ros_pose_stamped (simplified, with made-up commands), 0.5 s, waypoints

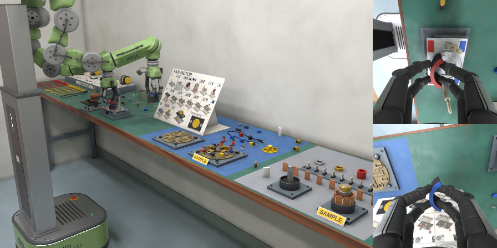R 441 -362 171, 0 0 -100, 11 99 0, 5, tips 18 -12 145, 18 9 146, -18 9 146, -18 -12 146. L 356 -45 82, 1 0 -100, 100 -2 1, 13, tips 18 15 146, 18 -14 146, -18 -14 146, -18 15 146. Base. Camera -685 -2009 641, 60 74 -30, 77 -63 -2
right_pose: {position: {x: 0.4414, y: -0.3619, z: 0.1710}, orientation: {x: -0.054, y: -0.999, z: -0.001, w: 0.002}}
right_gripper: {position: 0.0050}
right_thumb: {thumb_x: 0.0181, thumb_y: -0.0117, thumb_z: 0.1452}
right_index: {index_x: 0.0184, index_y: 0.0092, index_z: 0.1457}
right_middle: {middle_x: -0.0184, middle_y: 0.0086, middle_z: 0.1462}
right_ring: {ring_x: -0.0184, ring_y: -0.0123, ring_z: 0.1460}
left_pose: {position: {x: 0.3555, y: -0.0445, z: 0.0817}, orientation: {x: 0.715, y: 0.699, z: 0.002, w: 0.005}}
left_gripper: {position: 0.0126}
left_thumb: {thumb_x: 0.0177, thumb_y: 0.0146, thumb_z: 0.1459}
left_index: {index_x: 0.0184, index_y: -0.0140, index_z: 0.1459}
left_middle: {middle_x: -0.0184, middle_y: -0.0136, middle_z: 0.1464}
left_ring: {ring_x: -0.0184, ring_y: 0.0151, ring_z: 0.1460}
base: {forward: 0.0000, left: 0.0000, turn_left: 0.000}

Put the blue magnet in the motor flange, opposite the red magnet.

right_pose: {position: {x: 0.4413, y: -0.3617, z: 0.1712}, orientation: {x: -0.054, y: -0.999, z: -0.001, w: 0.002}}
right_gripper: {position: 0.0000}
right_thumb: {thumb_x: 0.0180, thumb_y: 0.0103, thumb_z: 0.1332}
right_index: {index_x: 0.0204, index_y: -0.0207, index_z: 0.1268}
right_middle: {middle_x: -0.0164, middle_y: -0.0195, middle_z: 0.1300}
right_ring: {ring_x: -0.0164, ring_y: 0.0154, ring_z: 0.1318}
left_gripper: {position: 0.0215}
left_thumb: {thumb_x: 0.0185, thumb_y: 0.0188, thumb_z: 0.1470}
left_index: {index_x: 0.0184, index_y: -0.0183, index_z: 0.1470}
left_middle: {middle_x: -0.0184, middle_y: -0.0186, middle_z: 0.1464}
left_ring: {ring_x: -0.0184, ring_y: 0.0188, ring_z: 0.1465}
base: {forward: 0.0000, left: 0.0005, turn_left: 0.000}
